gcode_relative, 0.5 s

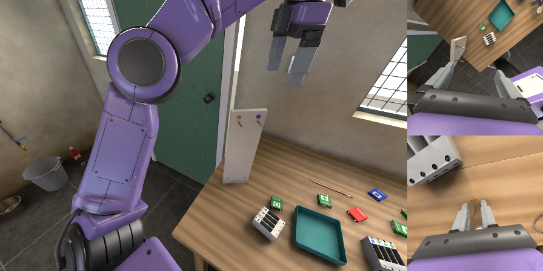R 529 -337 12, 0 0 -100, 22 -98 0, 27. L 512 186 551, 0 0 -100, -67 -74 0, 94. Base. Camera 113 59 670, 56 53 -63, 69 -73 0

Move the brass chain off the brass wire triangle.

T1 G91 G1 X-3.5 Y-0.7 Z0.0 A0.0 B0.0 C0.0 S8.5
